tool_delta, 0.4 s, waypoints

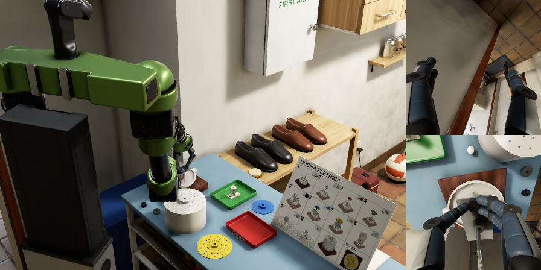R -104 1127 1724, -1 100 -1, -79 -1 -62, 14, tips 0 -17 144, 12 14 146, -12 16 146. L -855 1017 1924, -21 88 43, -37 33 -87, 126, tips 0 75 145, 12 -74 147, -12 -74 147. Base. Camera 2129, -1 49 87, 100 2 0

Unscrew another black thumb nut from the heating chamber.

R500500499502500459501t500498500i500502500m500502500 L500500500500500500500 B500500500
